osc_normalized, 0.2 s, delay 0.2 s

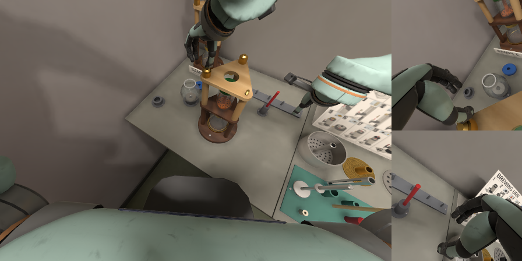R 411 -312 971, -1 0 -100, 65 -76 -1, 45, tips 13 11 104, 20 68 106, 6 69 106. L 466 13 1080, 0 0 -100, -70 -71 0, 37, tips 15 -18 104, 20 -68 105, 5 -68 105. Base. Head 4 55. Camera 143 4 1320, 43 4 -90, 7 -100 -1

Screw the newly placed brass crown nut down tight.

[-0.001, 0.004, 0.002, 0.000, 0.000, 0.000, -0.12, 0.000, 0.000, 0.000, 0.000, 0.000, 0.000, 0.000, 0.000, 0.000, -0.073, 0.004, -0.002, 0.000, 0.000, 0.000, -0.14, -0.010, 0.013, -0.001, 0.000, 0.000, 0.000, 0.000, 0.000, 0.000, 0.000, 0.000, 0.000, 0.000, 0.000]
